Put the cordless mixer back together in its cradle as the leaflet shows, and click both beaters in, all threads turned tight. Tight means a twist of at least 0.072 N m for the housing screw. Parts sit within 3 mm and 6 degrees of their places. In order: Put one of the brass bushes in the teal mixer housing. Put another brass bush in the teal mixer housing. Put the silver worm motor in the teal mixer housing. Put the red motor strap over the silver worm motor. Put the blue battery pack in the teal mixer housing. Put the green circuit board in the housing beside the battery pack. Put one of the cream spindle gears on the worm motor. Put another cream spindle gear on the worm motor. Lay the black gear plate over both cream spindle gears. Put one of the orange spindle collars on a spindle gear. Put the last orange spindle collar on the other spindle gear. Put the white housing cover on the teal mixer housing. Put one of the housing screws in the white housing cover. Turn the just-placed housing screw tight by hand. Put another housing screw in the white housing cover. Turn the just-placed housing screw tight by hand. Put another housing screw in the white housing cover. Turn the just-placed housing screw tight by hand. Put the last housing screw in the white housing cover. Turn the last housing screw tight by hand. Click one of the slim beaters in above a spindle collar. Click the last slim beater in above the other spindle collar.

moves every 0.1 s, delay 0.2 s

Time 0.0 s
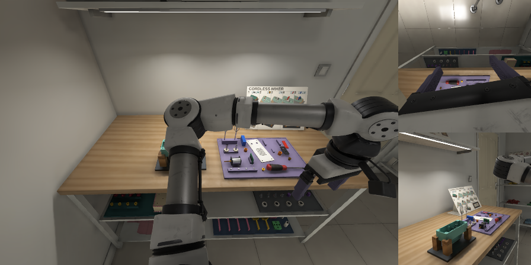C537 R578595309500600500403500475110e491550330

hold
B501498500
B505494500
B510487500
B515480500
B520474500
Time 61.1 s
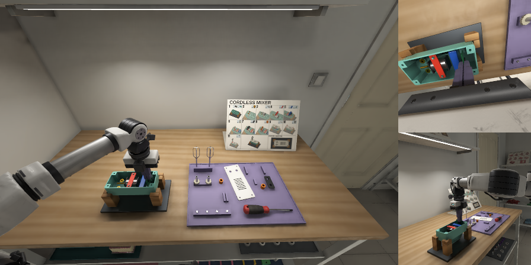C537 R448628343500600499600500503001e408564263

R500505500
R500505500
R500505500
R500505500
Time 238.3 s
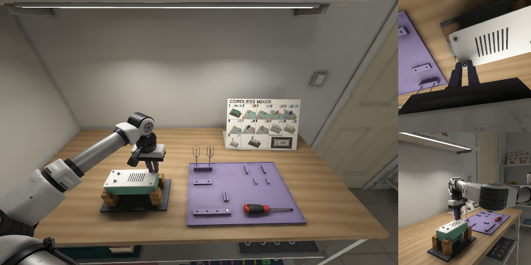C537 R453627351500600500400500493014e409575272

R500500500500442500500
R500500500500442500500
R500499500500442500500
R500499500500442499500
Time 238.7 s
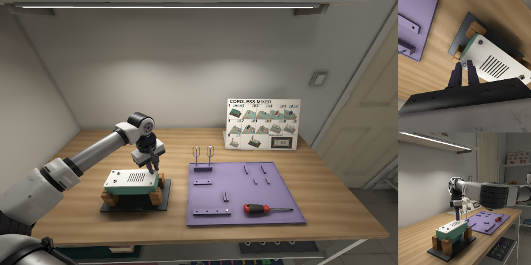C537 R453627351500600500439500421014e409574272

R500500500500442499500
R500501500500442500500
R500500500500442500500
R500500500500442500500e500496499
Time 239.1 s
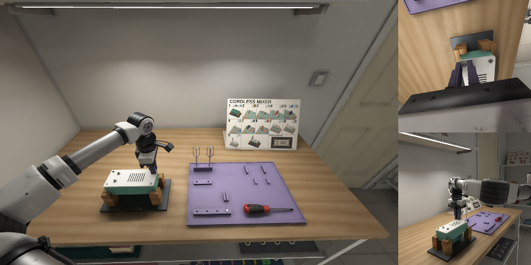C537 R453626351501600500519500402014e410570272

R500500499500442500500
R500500500500442500500
R500500500500442500500
R500500500500442500500
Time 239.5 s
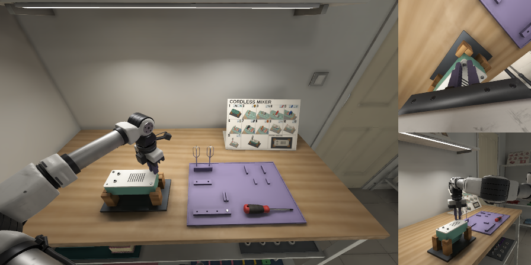C537 R453627351500600500586500449014e410568272

R500500500500442500500
R500499500500442500500
R500500500500442500500
R500500500500442500500
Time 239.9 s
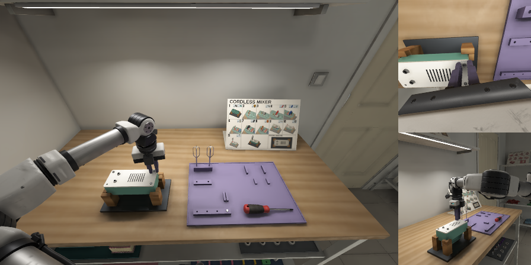C537 R453627351500600500591500541014e411562271

R500500500500446499500
R500500500500466500500
R500500500500487500500
hold
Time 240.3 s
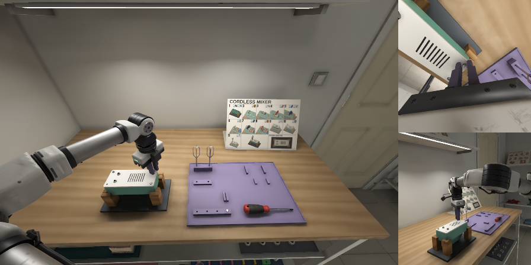C537 R452627351501600500544500590014e412558271

hold
R500500500500500500486
R500499500
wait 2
R499500500
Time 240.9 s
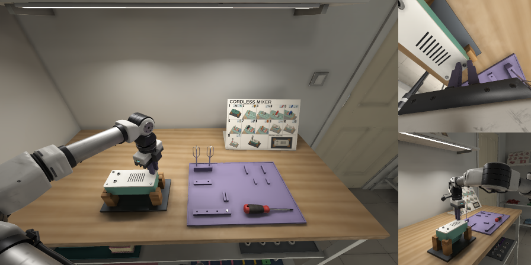C537 R453627351501600500540500592013e412558271

hold
hold
hold
R500500500500504500500
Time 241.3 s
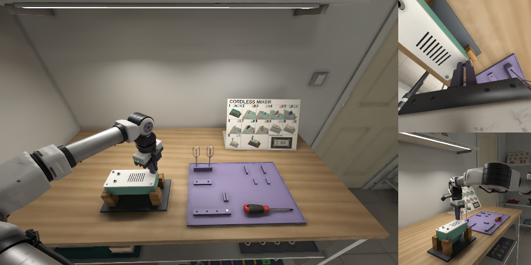C537 R452627351501600500540500592008e412558271

R500500500500524500500
R500500500500546500500
R500500500500556500500
R500500500500558500500
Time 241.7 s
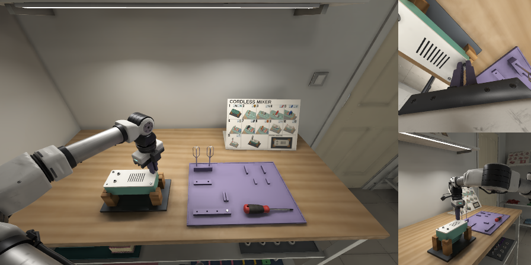C537 R452627351501600499560500580008e412558271

R500500500500558500500e497515501
R500500500500558500500
R500500500500559500500
R500500500500559500500
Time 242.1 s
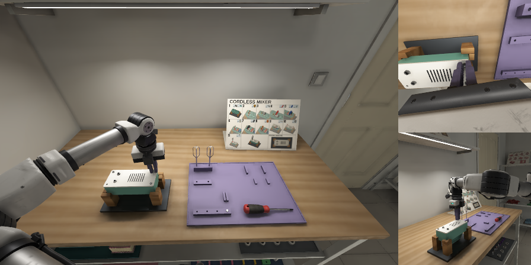C537 R453627351500600499600500497008e410565271

R500500500500558499500
R500500500500558499500
R500500500500559500500
R500500500500559500500
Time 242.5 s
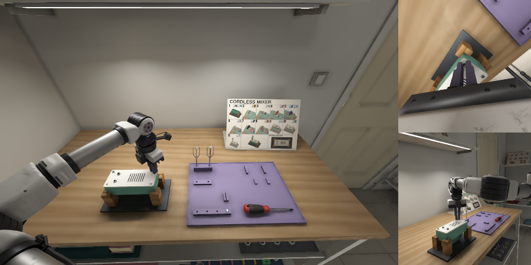C537 R452627351501600499564499423008e410569272

R500500500500558500500
R500500500500558500500
R500500500500559500500
R500500500500559499500
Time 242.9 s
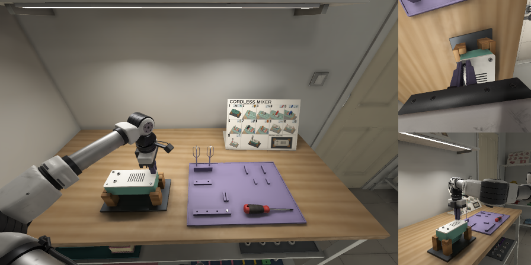C537 R452627351500600499494499400008e410571272

R500500500500558499500
R500500500500558500500
R500500500500559500500
R501500500500559500500e500509502
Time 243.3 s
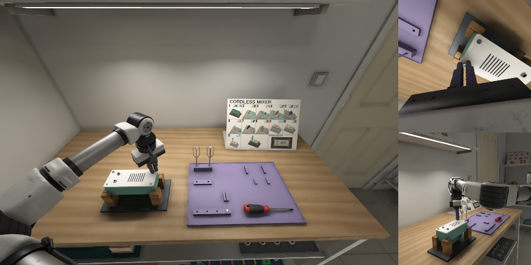C537 R452627351501600499415500448008e409574272

R500500500501559500500
R500500500501555500500
R500500500500535500500
R500500500500514500500
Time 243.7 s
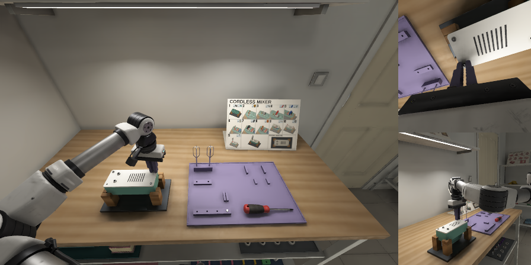C537 R453627351501600500404501528008e409577272

hold
R500500500500500500500
R500500500500500500510
R500500500500500500507
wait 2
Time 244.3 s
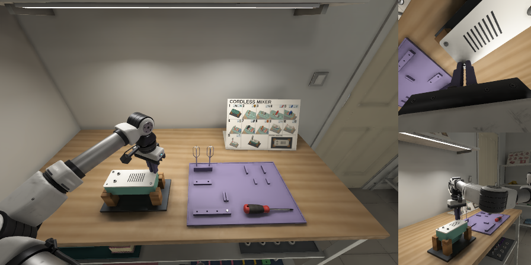C537 R453627351501600499408501540007e409577273

hold
R500496500
R500491500
R500489500
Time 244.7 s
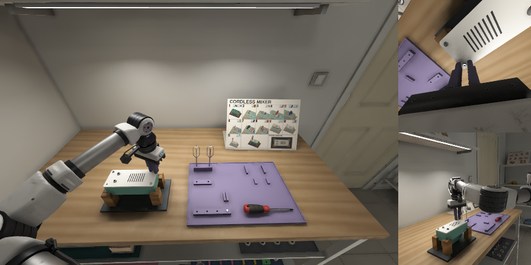C537 R453626351501600499408501540014e409577273

R500490500
R500494500
hold
hold
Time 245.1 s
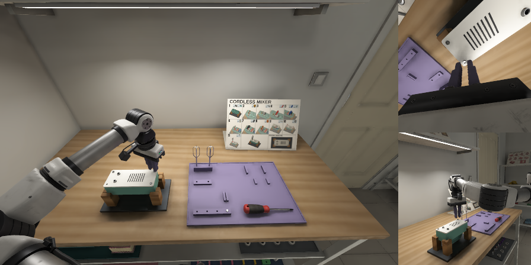C537 R453623351501600500408501540014e409575273

R509497496500496500507
R521496492500490500500
R535500487500482500500
R545507483500474500500
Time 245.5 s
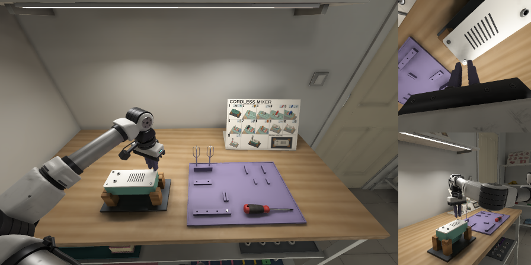C537 R454622350501600499407501538014e410575273

R549512482500468500500
R548514482500466500500
R545514483500465500500
R543514484500465499500
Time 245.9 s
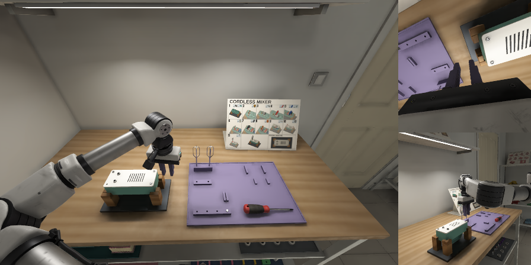C537 R471624344500600500400500504021e411573277

R542514484500465499500
R541514484500465499500
R541514485500465500500e515503528
R542515485500465500500e520504532
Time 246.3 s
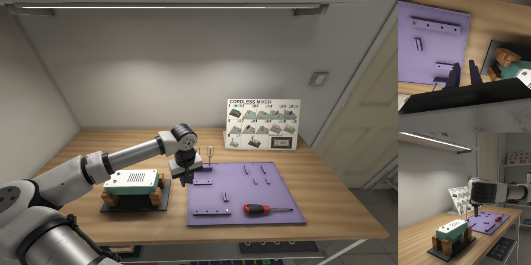C537 R490630337500600500411500455021e415571286

R544516483500465499500
R546518483500466499500
R546520483500468499500
R544522484500471499500
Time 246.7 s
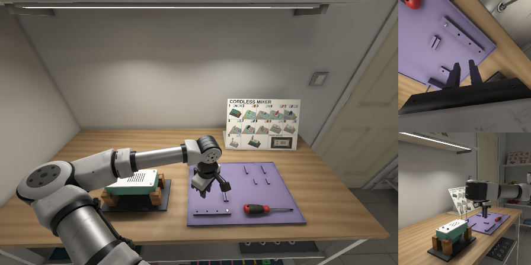C537 R510637329500600500450500414021e426572303

R532520487500479499500
R519516492500488500500
R508509497
R503503500500499499500
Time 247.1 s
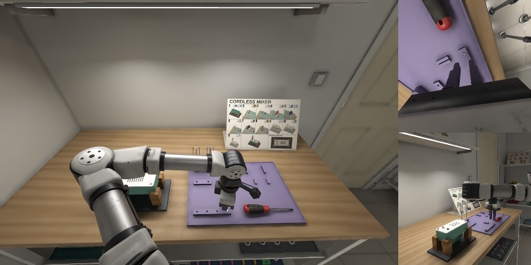C537 R525645324500600500481500402021e436575313

R500500500
hold
R500501500
R500507500
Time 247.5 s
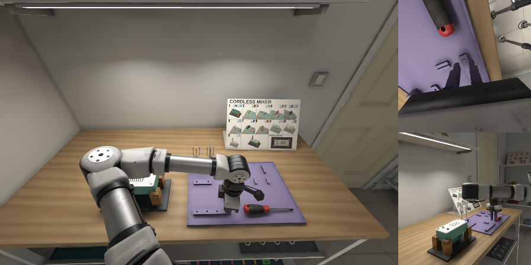C537 R527647323500600500485500401021e438577315

R499514500
R499514500
R500510500
R500505500
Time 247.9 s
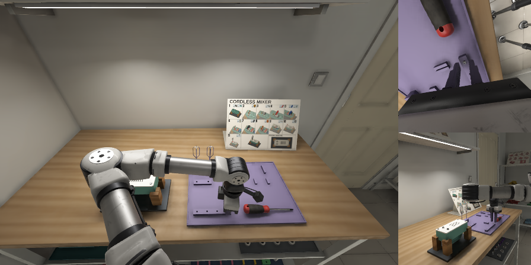C537 R527651323500600500485500401021e438579315

hold
hold
hold
R500500500500500501479
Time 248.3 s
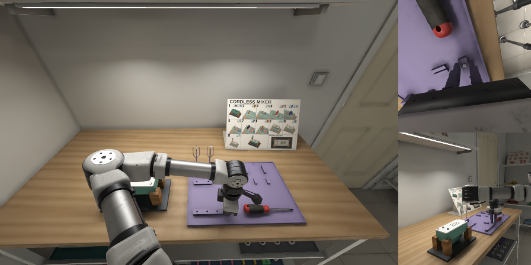C537 R527653323500600500485500401021e438579315

hold
R500500500500500500500
hold
hold
hold
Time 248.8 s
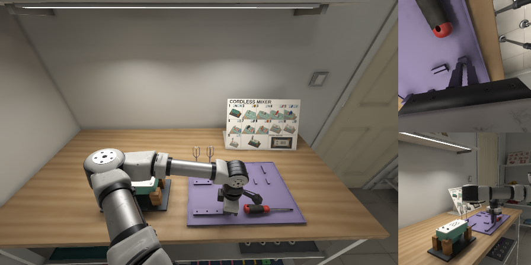C537 R527653323500600500485500401008e438579315

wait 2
R498490500
R493480500500498500500
R475476498500491500500
R457477496500484500500
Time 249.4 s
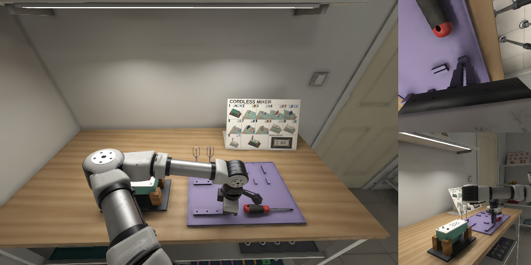C537 R526650323500600500486500401008e437577314

R444479495500477500500e454489446
R438481495499473500500e454492436
R436484495499471500500
R436485496500469501500
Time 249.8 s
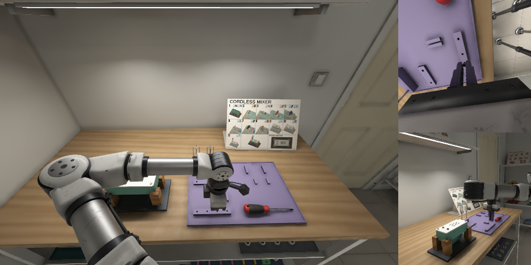C537 R508640321501600500512500401008e419572292

R436486498500467501500
R436485501500466501500
R436485504500465500500
R436486507500465500500
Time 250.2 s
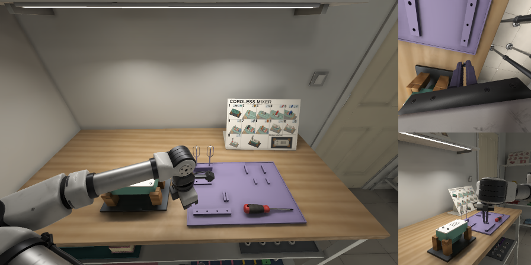C537 R484635320501600500550500413008e409569270

R436486510499465500500
R437486512499465501500e500495474
R438486515500467501500
R438487517501469501500
